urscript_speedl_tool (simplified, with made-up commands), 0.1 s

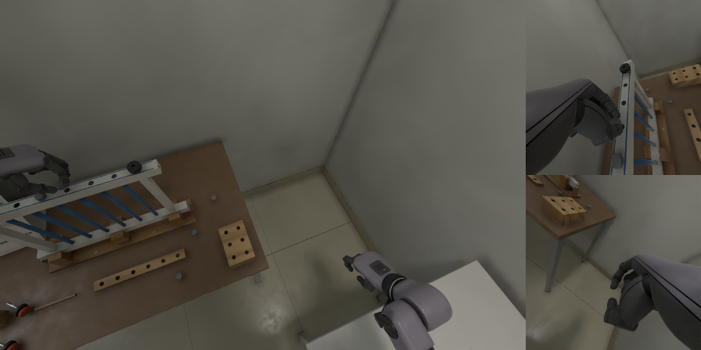R 276 748 92, 0 100 0, -45 0 89, 7, tips 16 31 108, 22 62 110, 5 44 74, -11 40 66, -27 38 59. L -478 477 250, 1 100 0, -63 1 -78, 10, tips 15 -34 124, 21 -58 125, 5 -60 125, -12 -43 56, -28 -40 51. Base. Head -6 60. Camera 854, 0 87 50, 100 0 0

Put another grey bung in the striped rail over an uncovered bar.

right: speedl(in_tool([0.000, 0.000, 0.000, 0.00, 0.00, 0.00]), a=5)
right: rq_move(237)
right: set_thumb([0.000, 0.000, 0.000])
right: set_index([0.000, 0.000, 0.000])
right: set_middle([0.000, 0.000, 0.000])
right: set_ring([0.000, 0.000, 0.000])
right: set_little([0.000, 0.000, 0.000])
left: speedl(in_tool([-0.001, -0.001, 0.050, 0.13, -0.11, 0.00]), a=5)
left: rq_move(255)
left: set_thumb([0.000, 0.000, 0.000])
left: set_index([0.000, 0.000, 0.000])
left: set_middle([0.000, 0.000, 0.000])
left: set_ring([0.000, 0.000, 0.000])
left: set_little([0.000, 0.000, 0.000])
set_base([0.000, 0.000, 0.00])
set_head([0.00, 0.00])
